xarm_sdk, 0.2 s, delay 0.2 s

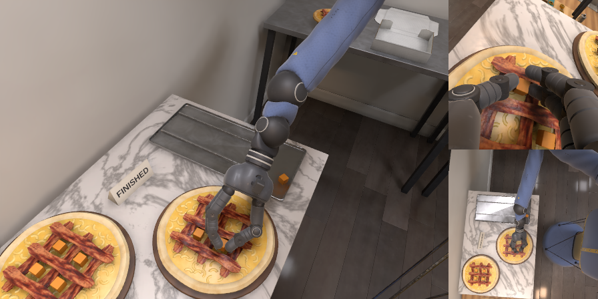R 539 136 60, -8 76 -64, 90 34 29, 10, tips 0 -18 176, 15 12 177, -15 18 178. Base. Camera 381 441 702, 35 -60 -72, -82 -56 6
arm.set_servo_cartesian([539.0, 135.9, 60.2, 155.9, -45.3, 128.4])
arm.set_gripper_position(55)
arm.move_thumb(0.0, -17.7, 175.8)
arm.move_index(15.2, 11.7, 176.9)
arm.move_middle(-15.2, 17.6, 178.3)
base.move(0.0, 0.0, 0.0)

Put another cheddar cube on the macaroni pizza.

arm.set_servo_cartesian([538.3, 135.5, 57.0, 155.9, -45.2, 128.3])
arm.set_gripper_position(0)
arm.move_thumb(0.0, -14.2, 174.7)
arm.move_index(15.2, 11.5, 176.8)
arm.move_middle(-15.2, 12.1, 176.6)
